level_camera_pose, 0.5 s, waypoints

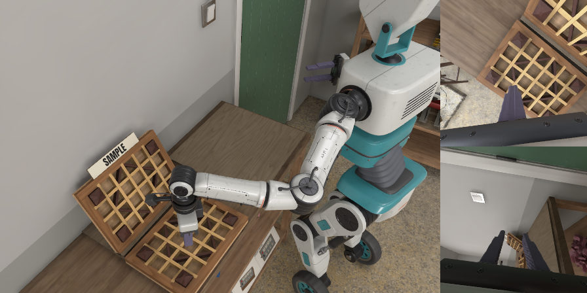R 368 875 1386, -97 0 -24, 0 100 0, 45. L -93 951 622, -1 100 0, -21 0 98, 0. Base. Camera 1070, 0 68 73, 100 0 0
R592719597403500476500600500045 L477738406499600500479500598000 B500500500

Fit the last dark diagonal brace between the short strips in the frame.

R592719597403500476500600501045 L484723406500600500479500598081
